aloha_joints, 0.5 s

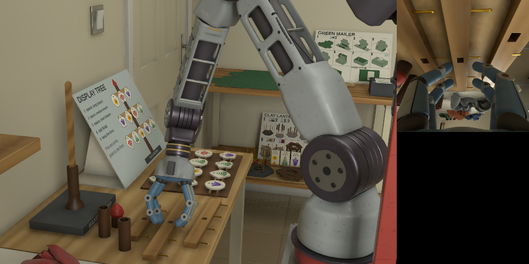R joints 30 33 125 34 41 118, 673 -110 36, -1 43 -90, -100 -3 0, 37, tips 18 -27 147, 18 26 147, -18 27 146, -18 -27 146. Torso joints 385. Base. Camera 315 976 614, 25 -92 -30, -96 -27 2
[0.517, 0.582, 2.183, 0.602, 0.711, 2.065, 0.29, 0.018, -0.027, 0.147, 0.018, 0.026, 0.147, -0.018, 0.027, 0.146, -0.018, -0.027, 0.146, 0.385, 0.000, 0.000, 0.000]

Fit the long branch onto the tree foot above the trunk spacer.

[0.529, 0.599, 2.206, 0.627, 0.678, 2.024, 0.26, 0.018, -0.027, 0.147, 0.018, 0.022, 0.147, -0.018, 0.022, 0.146, -0.018, -0.022, 0.146, 0.385, 0.000, 0.000, 0.000]
